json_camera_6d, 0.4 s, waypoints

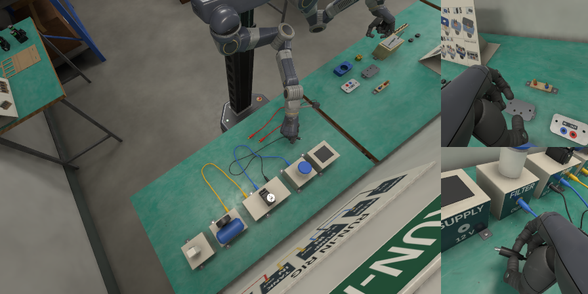R 378 -43 999, 44 47 76, -43 86 -29, 1, tips 18 34 106, 19 56 108, 7 45 63, -10 42 56, -22 42 51. L 760 -529 966, 3 69 73, -97 -14 17, 14, tips 17 -26 107, 17 -67 108, 6 -43 74, -10 -40 66, -22 -39 59. Base. Camera 1004, -11 -38 -92
{"right": {"position": [0.378, -0.043, 0.999], "rotation": [0.792, 0.201, -0.576, -0.427, 0.857, -0.288], "gripper": 0.001, "thumb": [0.018, 0.034, 0.106], "index": [0.019, 0.056, 0.108], "middle": [0.007, 0.045, 0.063], "ring": [-0.010, 0.042, 0.056], "little": [-0.022, 0.042, 0.051]}, "left": {"position": [0.760, -0.529, 0.966], "rotation": [-0.224, 0.712, -0.666, -0.974, -0.144, 0.173], "gripper": 0.014, "thumb": [0.017, -0.026, 0.107], "index": [0.017, -0.067, 0.108], "middle": [0.006, -0.043, 0.074], "ring": [-0.010, -0.040, 0.066], "little": [-0.022, -0.039, 0.059]}, "base": [0.000, 0.000, 0.000]}

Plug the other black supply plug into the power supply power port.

{"right": {"position": [0.400, -0.037, 1.001], "rotation": [0.589, 0.474, -0.654, -0.730, 0.660, -0.178], "gripper": 0.000, "thumb": [0.018, 0.041, 0.102], "index": [0.020, 0.049, 0.104], "middle": [0.007, 0.045, 0.063], "ring": [-0.010, 0.042, 0.056], "little": [-0.021, 0.042, 0.051]}, "left": {"position": [0.760, -0.529, 0.966], "rotation": [-0.223, 0.711, -0.667, -0.974, -0.144, 0.173], "gripper": 0.014, "thumb": [0.017, -0.027, 0.106], "index": [0.017, -0.068, 0.108], "middle": [0.006, -0.043, 0.074], "ring": [-0.010, -0.040, 0.065], "little": [-0.021, -0.039, 0.059]}, "base": [0.000, 0.000, 0.000]}
